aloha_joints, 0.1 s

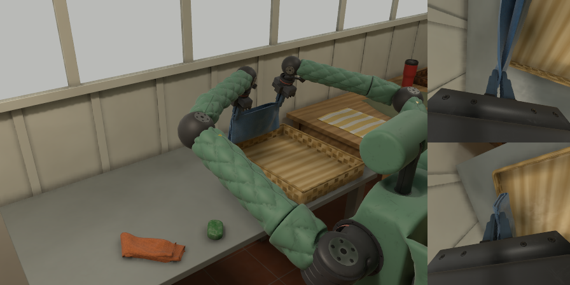R joints 110 52 -94 89 90 -87 -52, 898 -384 217, 32 0 -95, -95 2 -32, 8. L joints 113 10 -100 74 97 -82 -28, 906 -127 217, 31 0 -95, -95 2 -31, 7. Torso joints 443. Base. Camera -365 925 932, 72 -53 -46, -60 -80 -2
[1.981, 0.181, -1.748, 1.300, 1.697, -1.433, -0.483, 0.06, 1.923, 0.907, -1.647, 1.546, 1.578, -1.516, -0.912, 0.07, 0.443, 0.000, 0.000, 0.000]

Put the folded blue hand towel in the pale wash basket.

[1.947, 0.153, -1.771, 1.311, 1.655, -1.383, -0.439, 0.04, 1.883, 0.950, -1.663, 1.574, 1.539, -1.452, -0.925, 0.04, 0.443, 0.000, 0.000, 0.000]
